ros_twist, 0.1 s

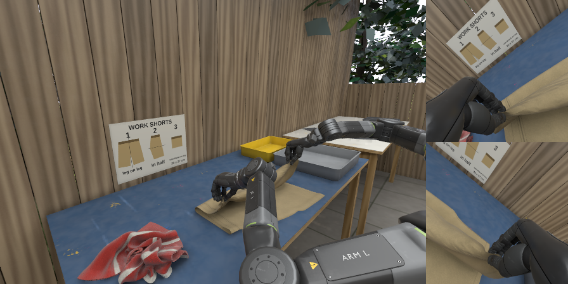R 568 -184 141, 24 1 -97, 97 1 24, 0, tips 17 38 124, 22 52 126, 5 49 126, -12 47 122, -28 49 109. L 623 200 94, 34 0 -94, -94 -1 -34, 0, tips 16 -38 124, 22 -51 126, 5 -49 127, -12 -47 121, -28 -49 109. Base. Camera 136 697 491, 71 -66 -26, -68 -73 -3

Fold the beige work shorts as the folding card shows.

right_twist: {linear: {x: -0.066, y: -0.001, z: -0.066}, angular: {x: 0.00, y: 0.00, z: 0.00}}
right_gripper: {position: 0.000}
right_thumb: {thumb_x: 0.000, thumb_y: 0.000, thumb_z: 0.000}
right_index: {index_x: 0.000, index_y: 0.000, index_z: 0.000}
right_middle: {middle_x: 0.000, middle_y: 0.000, middle_z: 0.000}
right_ring: {ring_x: 0.000, ring_y: 0.000, ring_z: 0.000}
right_little: {little_x: 0.000, little_y: 0.000, little_z: 0.000}
left_twist: {linear: {x: -0.032, y: -0.002, z: -0.047}, angular: {x: 0.00, y: -0.12, z: 0.00}}
left_gripper: {position: 0.000}
left_thumb: {thumb_x: 0.000, thumb_y: 0.000, thumb_z: 0.000}
left_index: {index_x: 0.000, index_y: 0.000, index_z: 0.000}
left_middle: {middle_x: 0.000, middle_y: 0.000, middle_z: 0.000}
left_ring: {ring_x: 0.000, ring_y: 0.000, ring_z: 0.000}
left_little: {little_x: 0.000, little_y: 0.000, little_z: 0.000}
cmd_vel: {linear: {x: 0.000, y: 0.000}, angular: {z: 0.00}}
